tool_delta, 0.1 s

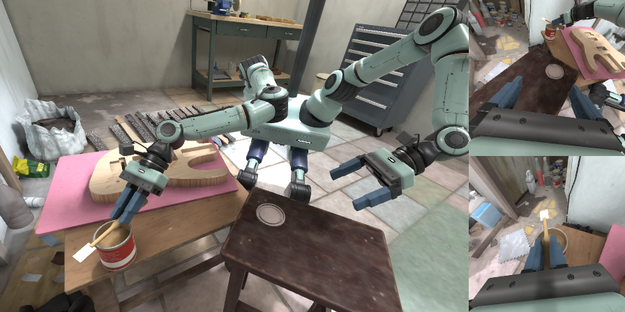R -211 418 343, -35 59 -72, -90 0 43, 16. L 301 314 389, -81 57 -10, -12 0 99, 94. Camera 546, 6 55 83, 99 -11 0

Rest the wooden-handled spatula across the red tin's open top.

R500508521504500499484 L500500500500500500501
